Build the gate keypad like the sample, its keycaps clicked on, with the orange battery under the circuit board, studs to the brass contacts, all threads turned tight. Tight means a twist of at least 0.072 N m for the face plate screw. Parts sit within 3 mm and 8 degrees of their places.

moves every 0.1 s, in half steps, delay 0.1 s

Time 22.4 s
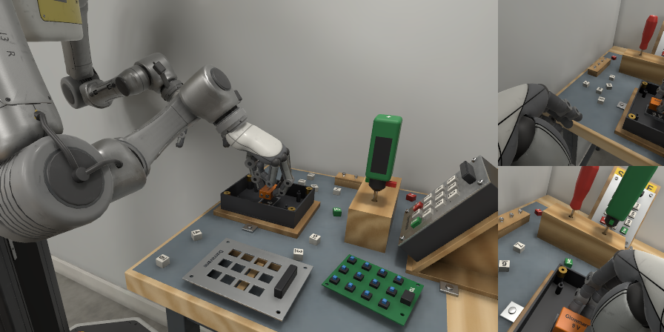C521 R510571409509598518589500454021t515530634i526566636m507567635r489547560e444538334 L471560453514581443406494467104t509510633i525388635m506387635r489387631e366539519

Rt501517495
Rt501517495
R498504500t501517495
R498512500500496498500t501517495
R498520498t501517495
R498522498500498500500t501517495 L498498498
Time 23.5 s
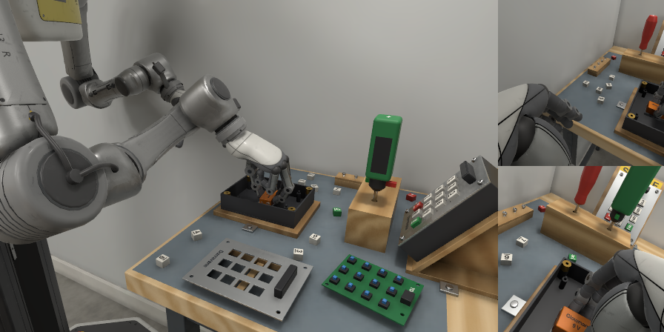C521 R511575409510598518590499456021t515529634i526566635m507567635r489547560e443538333 L470561453514581443406494467104t509510633i525388635m506387635r489387631e366539519

R498502498t501517495
R498494498t501517495
R498488498t501517495
R497486497t501517496i499492498
R495488497t501517496
Rt501517496
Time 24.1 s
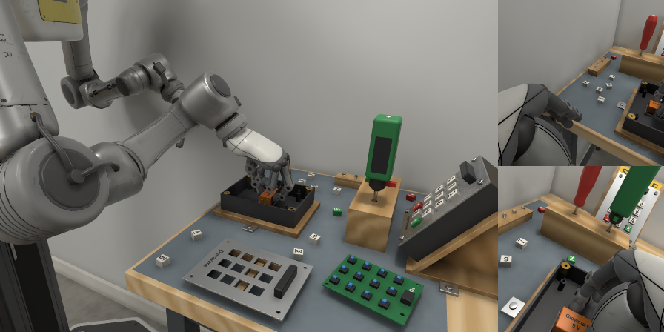C521 R511574409509598518590500456021t515530634i526566635m507567635r489547560e443538333 L471561453514581443406494467104t509510633i525388635m506387635r489387631e366539519

Rt501517495
Rt501517495
Rt501517495
Rt501517495
Rt501517495
R498498500t501517495
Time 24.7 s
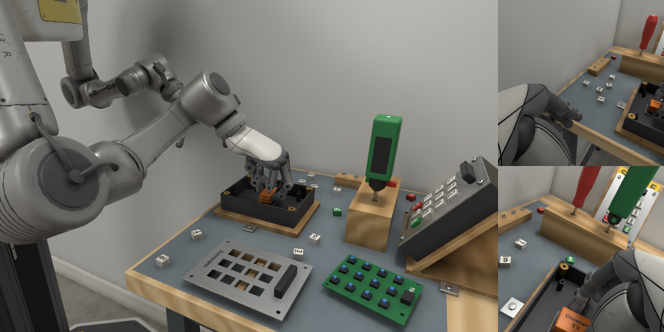C521 R510573409509598518590500456021t515530634i526567636m507567635r489547560e443538333 L471561453514581443406494467104t509510633i525388635m506387635r489387631e366539519

Rt501517495
Rt502517495
Rt502517495
Rt502517495
R498500500500502500500t502517495
R498502498500504500500t502517495
R498506498500506500500t502517495
R498512498t502517495
R498514498500502500500t502517495e502498500
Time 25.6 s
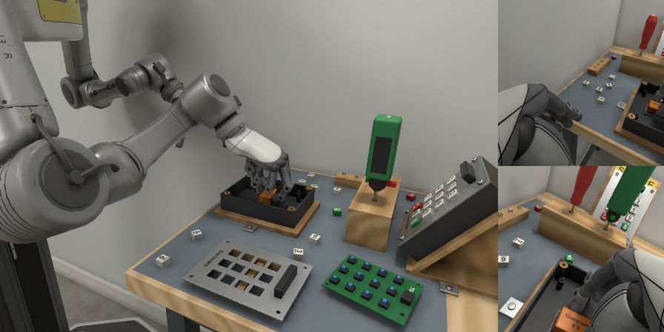C521 R510574409510598518588500453021t515530634i526567636m507567635r489547560e442539334 L471561453514581443406494467104t509510633i525388635m506387635r489387631e366539519

R498510498t502517495
R498506500t502517495
hold
hold
Rt501509498i499496499m499496499
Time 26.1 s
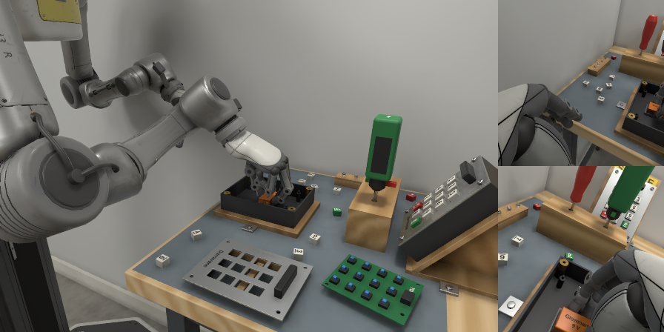C521 R510576408510598518588499452021t515529634i526566635m507567634r489547560e443538334 L471561453514581443406494467104t509510633i525388635m506387635r489387631e366539519

Rt500501500i500501500m500500501
Rt500499500m500501500
Ri500501500
Ri500501500m500502500
Rt500500499i500502500m500502501
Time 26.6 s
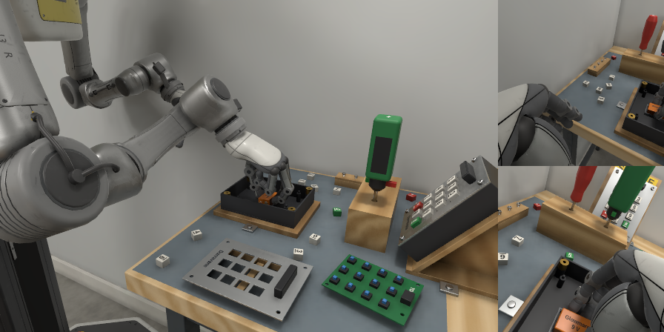C521 R510576409510598518588499452025t515527634i526568636m507567633r489547560e443538334 L471561453514581443406494467104t509510633i525388635m506387635r489387631e366539519

Rt499496500i500505500m500507502
R498502498t499493500i500510500m500512502r500498505
Rt499494500m500515502r500497507
Rt500498500r500498508
Rt500502500m500502500r500499506
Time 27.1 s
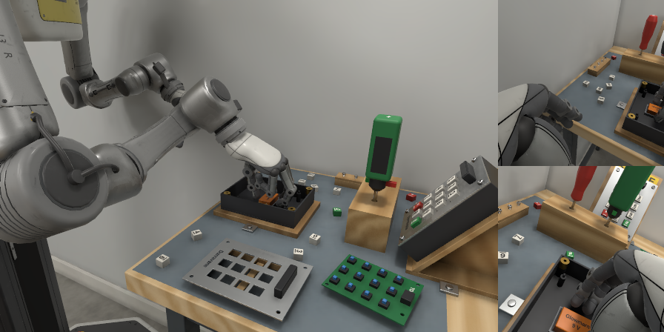C521 R510576409510598518588500452042t514521634i526577636m507580635r489544566e442538334 L471561453514581443406494467104t509510633i525388635m506387635r489387631e366539519

Rm500497500
R498492500t500502500r500500502
R498484500r500500501
R498476500t500501500
R498470498
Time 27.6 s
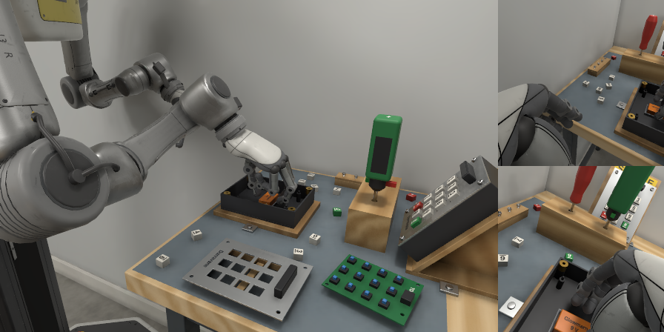C521 R510574409510598518588500452039t514523634i526578636m507578635r489544571e443538334 L471560453514581443406494467104t509510633i525388635m506387635r489387631e366539519

R498468498
R500468500
R500476500
R498488500
Ri499500500
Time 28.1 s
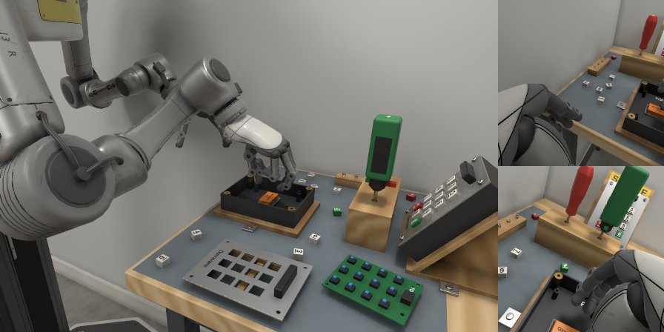C521 R510567408510598518588500452038t514524634i526578636m507578635r489544571e444538335 L471561453514581443406494467104t509510633i525388635m506387635r489387631e366539519

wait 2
Rt500499500i500501500m500499500
Rt499492502i499510502m499491496
Rt497480502i496522502m498476477
Rt496472500i495529500m499470455
Rt496475497i494524497m501479455
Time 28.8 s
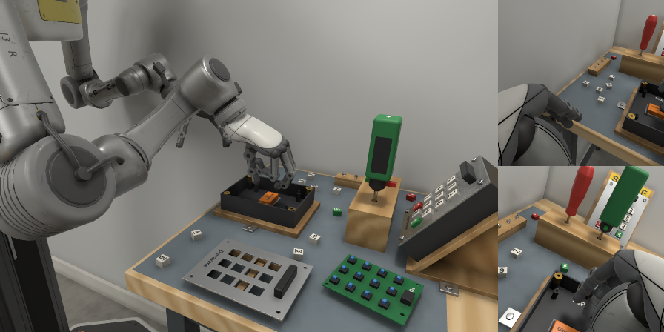C521 R510567409510598518588500452046t513515636i524589638m505567629r489544571e444538335 L471561453514581443406494467104t509510633i525388635m506387635r489387631e366539519

Ri494513497m501492472
Rm501500487
hold
hold
R503486493500496500500t501505501i500497501m500500499
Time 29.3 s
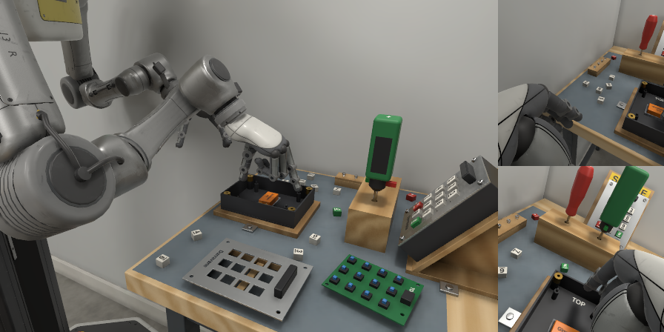C521 R510567409510598518588500452072t509491633i516611635m507547581r489544571e444538335 L471561453514581443406494467104t509510633i525388635m506387635r489387631e366539519

R507476484498492500500t501509501i500494501e518484478
R517472467498484500500t502511501i500491501
R528476449497476503500t502511500i500490500
R537480435497466503500t502510498i500491499
R541484427494458501500t502510495i500491497e519432400
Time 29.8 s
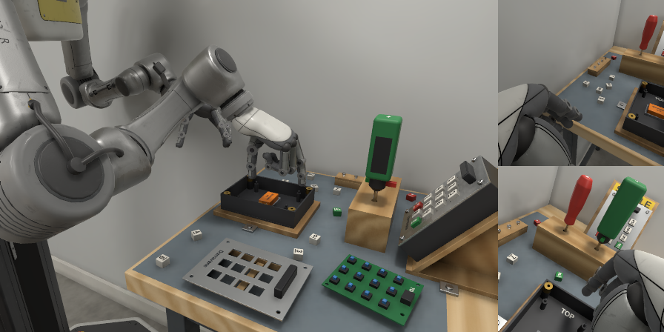C521 R514562402507598517593500463055t511502634i516600636m507547581r489544571e448533326 L471561453514581443406494467104t509510633i525388635m506387635r489387631e366539519

R541490425494454501500t502510492i500491493e518420398
R541494427494452501500t503510490i500491491
R540496430494452501500t502510493i500491491
R538498432494452499500t502509496i501490494
R537502435494452499500t501507498i501490497
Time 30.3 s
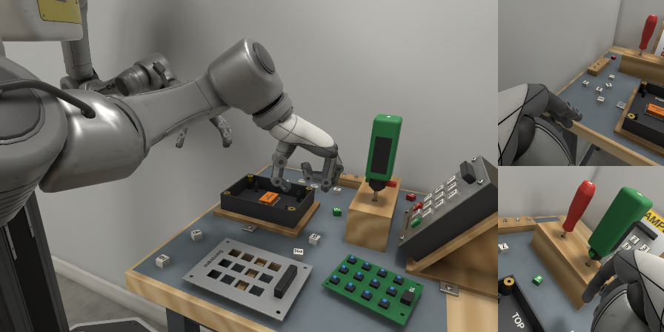C521 R526561381498599511600501509029t515520623i516583625m507547581r489544571e452508297 L471560453514581443406494467104t509510633i525388635m506387635r489387631e366539519

R537504435494452499500t501504499i501490499
R538508432494452499500t501503500i501490500
R538512430495452497500t500503500i500495500
R539516428495452497500t501504500i501495500
R539522428495456497500t501506500i500496500
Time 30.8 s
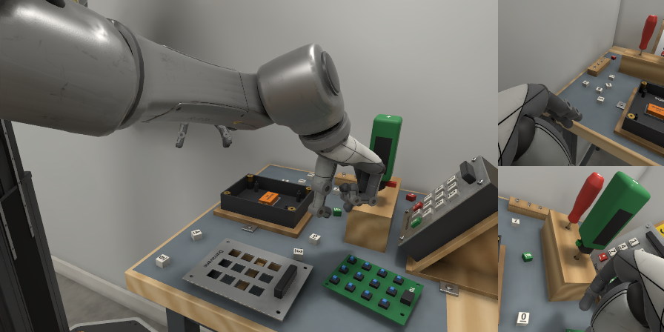C521 R536563364496600503588502548016t516526622i518570624m507547580r489544571e456491288 L471561453514581443406494467104t509510633i525388635m506387635r489387631e366539519

R535528437497464497500t501504500
R530532448497472497500t501504500e535460509
R519528465497480497500t501504500i500499500e529476512
R509524484498488498500t500501500i500498499e519494512
R501514496t500507498i501491496m500500498r500500498e510502508
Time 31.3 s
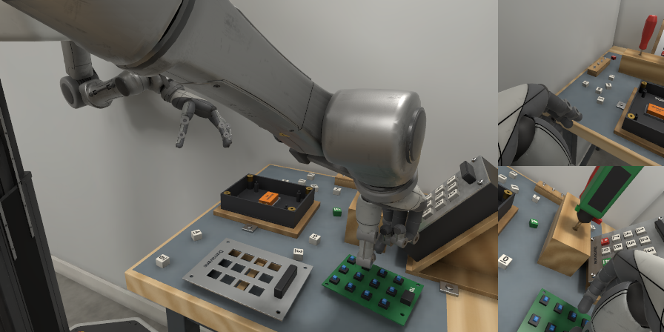C521 R545571349498600499569502573008t517533622i518567624m507547580r489544571e465478288 L471560452514581443406494467104t509510633i525388635m506387635r489387631e366539519

Rt500502500i500499500m500501500r500500501e503504503
R496498501500500498500t500504499i500497499m500500499r500499500
Rt500499501i499504502m500500501r500500502
hold
hold
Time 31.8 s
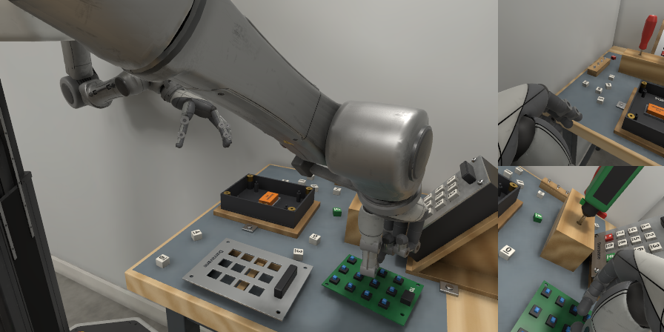C521 R545573348499600499567501574002t518537621i519563623m507547579r489543571e465479289 L471560452514581443406494467104t509510633i525388635m506387635r489387631e366539519

hold
hold
R497496505
hold
hold
hold
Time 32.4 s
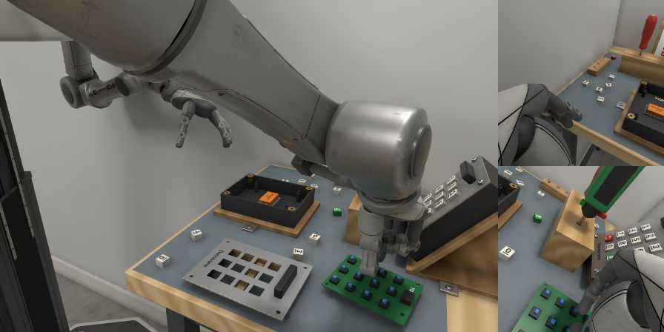C521 R545573348499600499567501574004t517536622i518565624m507547580r489544572e465479289 L471560452514581443406494467104t509510633i525388635m506387635r489387631e366539519

R498514498
R498528498
R496534499
R496530501
R498518500
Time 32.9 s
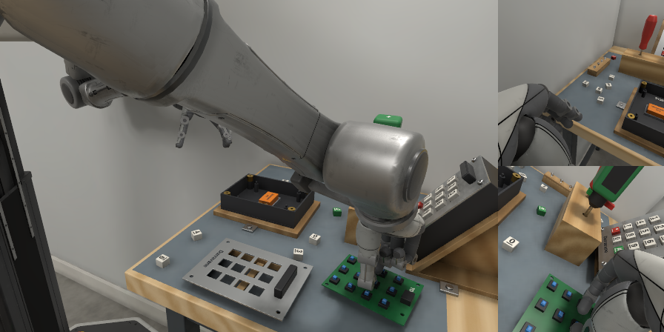C521 R545579348499600499567501574004t517536622i518565624m507547580r489544572e466482290 L471561452514581443406494467104t509510633i525388635m506387635r489387631e366539519

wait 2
Rt500499501i500501500
Rt500500501i500499501
Rt501504501i501496501
hold
Rt501505500i501494500
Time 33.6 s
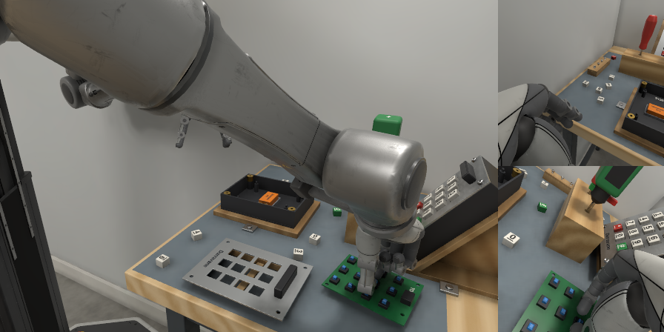C521 R545580348499600499567501574003t517537622i519564624m507547580r489544572e466483291 L471561453514581443406494467104t509510633i525388635m506387635r489387631e366539519

R496502501t500501499i500494499
Ri500497499
Rt501506498i501496497r500500499
Rt501508498i501496497m500500497r500500497
R496500501
R497488503t501508497i501494497m500500496r500500497
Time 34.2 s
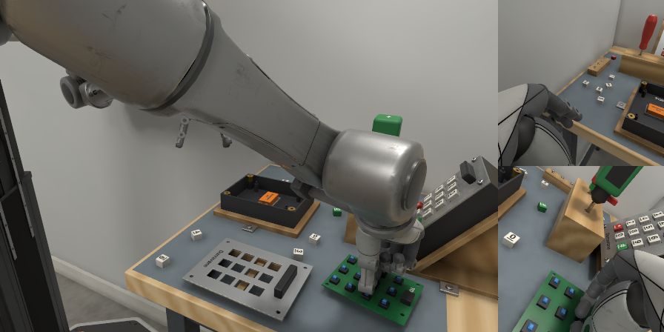C521 R545581348499600499567501574000t518538623i520560624m507547579r489544571e466483291 L471560453514581443406494467104t509510633i525388635m506387635r489387631e366539519

R495470505t501509497i501493497m500500497r500500497
R490448512500498500500t501509496i501492496m500500497r500500497
R483434524500496500500t501510496i501491495m500500497r500500497
R470432550500494500500
R460438570500494500500t501511496i502489495m500500497r500501497
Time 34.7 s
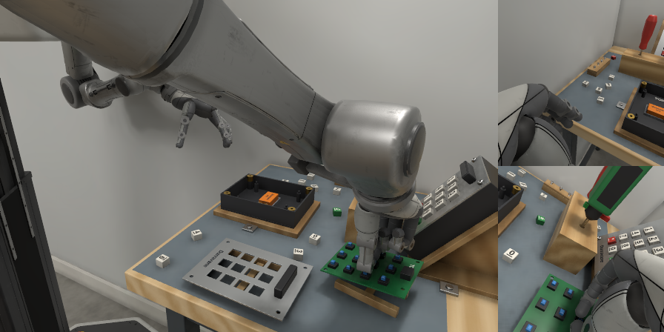C521 R543571350499600499566501575000t518539623i519561624m507547574r489544566e464478288 L471561452514581443406494467104t509510633i525388635m506387635r489387631e366539519

R453452582500492502500t501512495i502488494m500500497r500501497e502498502
R448466589500490502500t501512495m500500497e508508508
R447478594500490500500t501512495m500501497r500501498e509524514
R445486594500490500500t501512495r500501498
R445494594500490500500t501512495
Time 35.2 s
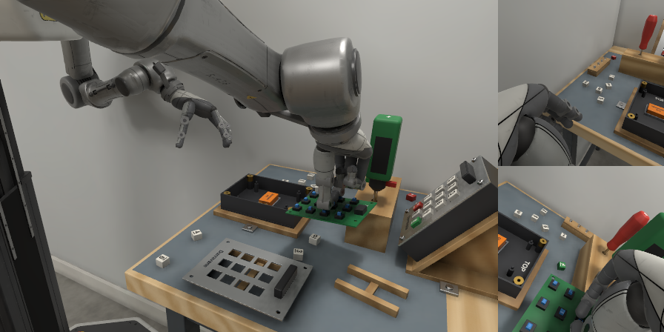C521 R531560372499600498560502580000t518539623i519561624m507547570r489545562e464480289 L471561453514581443406494467104t509510633i525388635m506387635r489387631e366539519

R445502594502490500500t501512495m500501499r500501499
R445508594502490502500t501512495
R447514592500492502500t501512495
R451524585500494500500t501512495
R455530574502494500500t501512495
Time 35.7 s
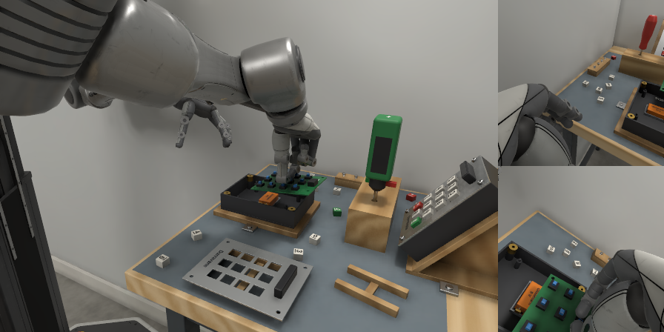C521 R517561397499600498553502585000t518539623i519561624m507549568r489546560e468493298 L471560453514581443406494467104t509510633i525388635m506387635r489387631e366539519

R468532550t501512495
R482528529500496500500t501512495
R490518512t501512495
Rt501512495
Rt501512495
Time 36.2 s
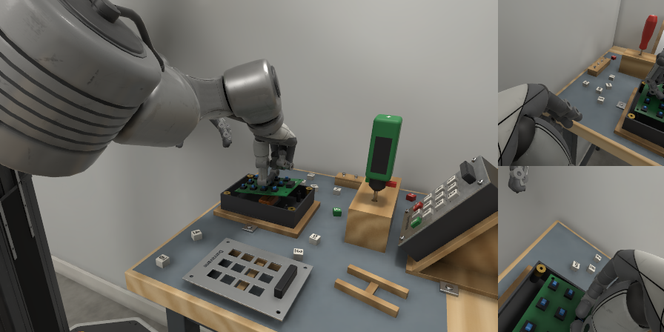C521 R510569409498600499550502587000t518539623i519561624m507549568r489546560e468504306 L471560453514581443406494467104t509510633i525388635m506387635r489387631e366539519

Rt501512495
Rt500512495
Rt500512495
Rt500512495
R500498498t500512495
Rt500512495
Rt500512495
Rt500512495
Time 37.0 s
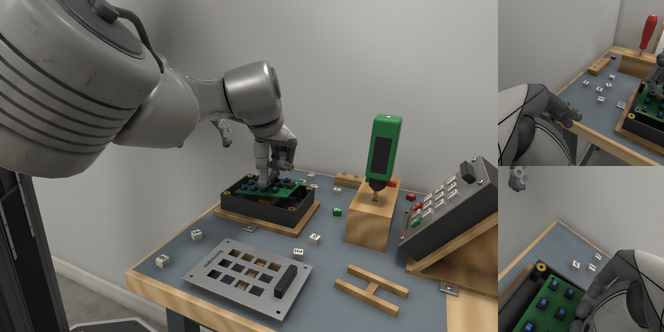C521 R510569409499600499550502587000t518539623i519561624m507549568r489546560e468504306 L471561453514581443406494467104t509510633i525388635m506387635r489387631e366539519

Rt500512495
R498500500502500502500t500512495
R500502498506500509500t500512495
R500508498507498515500t500512495
R500512498507498515500t500512495
R500510498507498511500t500512495
Rt500512495
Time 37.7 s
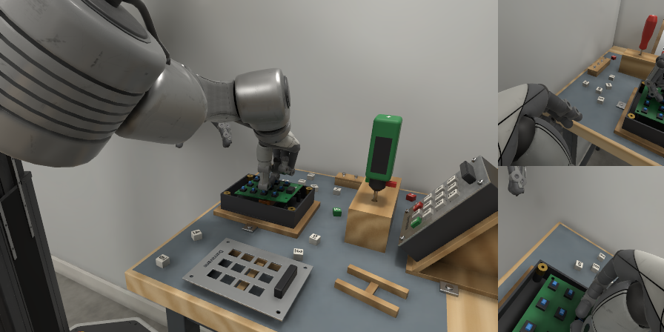C521 R510571408490599503549502587000t518539623i519561624m507549568r489546560e469502306 L471561453514581443406494467104t509510633i525388635m506387635r489387631e366539519

R498498500t500512495
Rt500512495
Rt500512495
R498500500500500502500t500512495
R500504500503500503500t500512495
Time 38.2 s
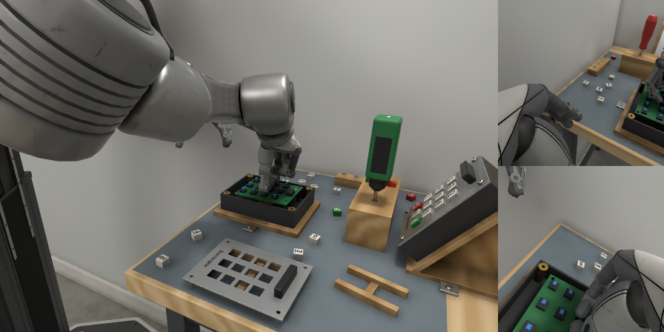C521 R510572408488599505548502588000t518539623i519561624m507549568r489546560e470501306 L471560453514581443406494467104t509510633i525388635m506387635r489387631e366539519

R500506500505500503500t500512495
R498510500t500512495
R496510501t500512495
R498504500t500512495
Rt500512495
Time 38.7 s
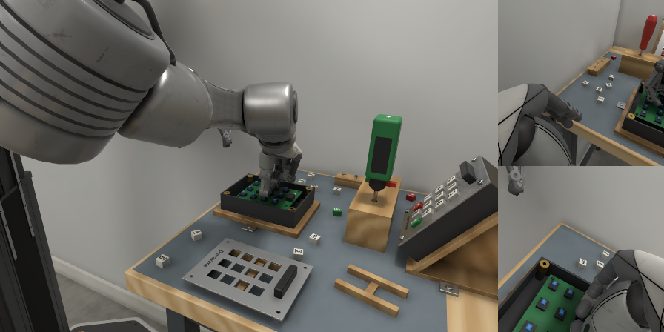C521 R510574408486599507548501588000t518539623i519561624m507549568r489546560e470502306 L471560453514581443406494467104t509510633i525388635m506387635r489387631e366539519

Rt500512495
Rt500512495
Rt500506498i501494497
R498496500t500501500i500499500
R496494501t500499500i500501500
R498492500
R498490500t500498500i500502500
R498486500t499496500i499505500m500499505r500498505
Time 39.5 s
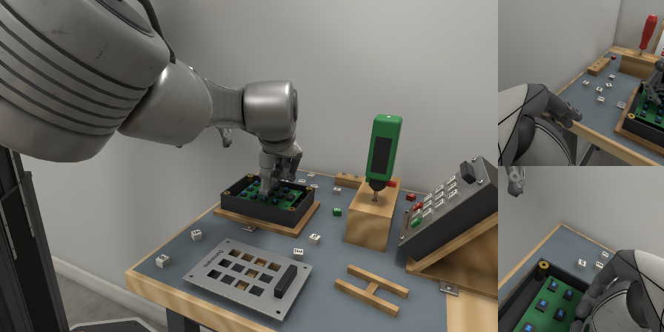C521 R510573408486599507548501588000t518538623i519561624m507549568r489546560e470501306 L471560453514581443406494467104t509510633i525388635m506387635r489387631e366539519

R498476500t500498499m500499506r500497507
R498466500i500502499m500500506r500497507
R498468500m499501505r500499506
R498482500r500500504
hold
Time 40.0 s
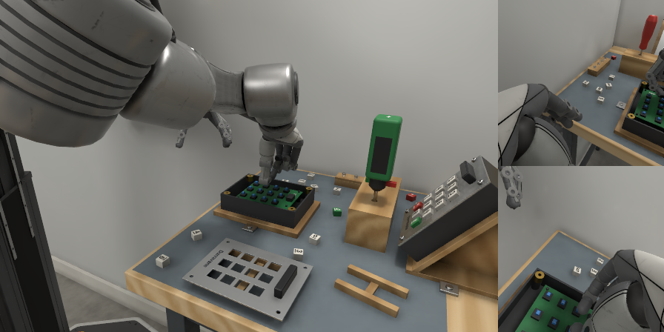C521 R510567408486599507548500588004t517536622i519565624m507548575r489543569e471498304 L471561453514581443406494467104t509510633i525388635m506387635r489387631e366539519

Rm500500502
Rm500500502r500500501
Rt500499501i499502502m500500502
Rt498491507i499512509m500499512
Rt495475513i499528513m499513538
Rt493464511i503538509m498537552
Rt494463504i506530503m498560544
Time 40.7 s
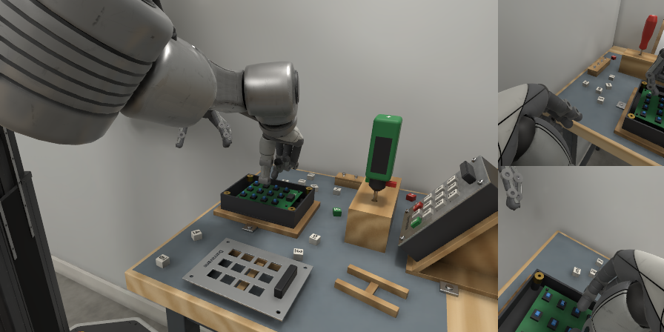C521 R510567408486599507548501588019t515528629i517579633m506547592r489543571e471498304 L471561453514581443406494467104t509510633i525388635m506387635r489387631e366539519

Ri504519498m501551521
Rt498488498i505508498m502531504
Rm502512499
hold
R496490493500504500500t500503501i501499500m500495500
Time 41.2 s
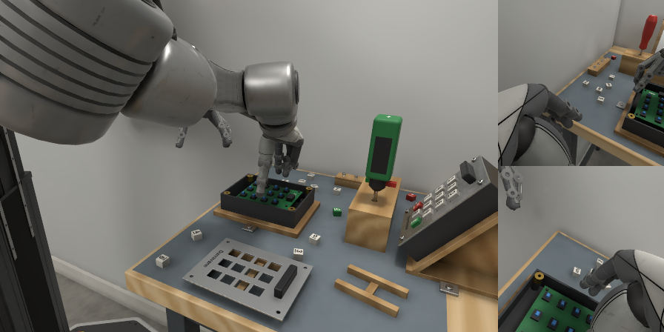C521 R510567408486599507548501588104t509490633i524610636m506611635r489543571e471498304 L471561453514581443406494467104t509510633i525388635m506387635r489387631e366539519

R498476480500512500500t501507500i501497499m500491500
R501470457498526498500t502510500i501494499m500488500
R500472428497544497500t502511500i500494499m500489500
R499480412497556495500t502510500i500493499m500489500e421512448
R499488412495562495500t502510500i500491500m500489500e421520458
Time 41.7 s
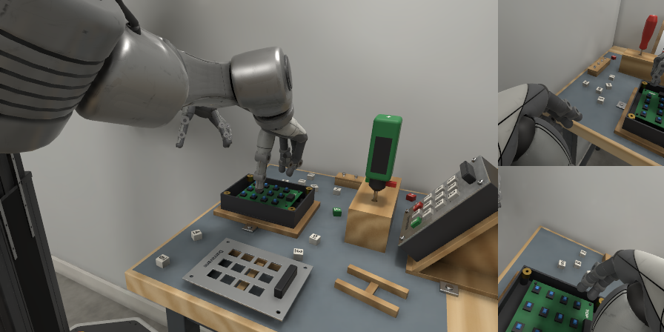C521 R511562399488599509564501577084t510501634i526602635m506600635r489543571e463498297 L471561453514581443406494467104t509510633i525388635m506387635r489387631e366539519

R502494418493564495500t502510500i500490500m500489500
R503498421493566495500t502511500i500489500m500489500
R502502424493566495500t502511500i500489500m500489500
R500504424491566498500t502510500i500489500m500488500
R501508422491566498500t501509500i500489500m500493500
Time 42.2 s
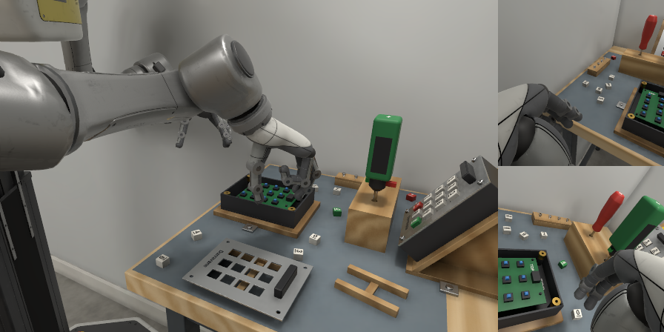C521 R512560377497600509596500527052t513516634i526587635m506583635r489543571e443505289 L471560453514581443406494467104t509510633i525388635m506387635r489387631e366539519

R503510420489564498500t501509500i500489500m500495500e469528509
R502518418490562500500t500503500i500495500m500497500e476524511
R504526415492562502500t500502500i500496500e478524511
R502534428492552502500t500498500i500499500m500499500
R499538451492536502500t500507499i499495499m500496499r500500499
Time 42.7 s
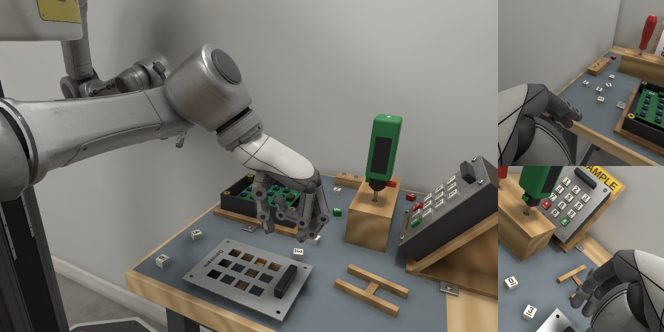C521 R514564354500600503595501469032t515526634i526574635m506573635r489543571e434511291 L471561453514581443406494467104t509510633i525388635m506387635r489387631e366539519

R498528474496520499500t500500501i500499500m500499500r501500500
R498514490t500501500r501500500
R498502498498502500500t500509498i500496499m500496499r500500499
Rt500501500i500501500m500501500r499500500
hold
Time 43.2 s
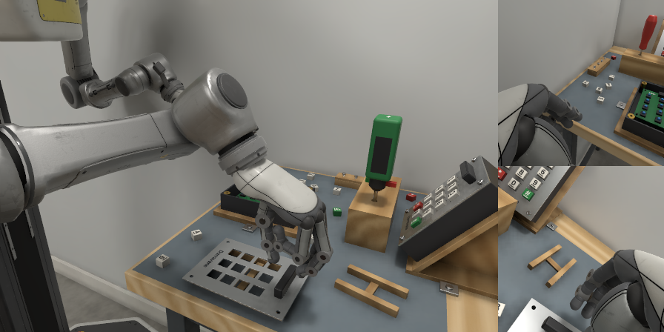C521 R514570347500600501588500453026t515529634i525571635m506571635r490543571e431515293 L471560453514581443406494467104t509510633i525388635m506387635r489387631e366539519

R498506500r500500501
R496522501
R496532501
R496534501500502498500
R498526500
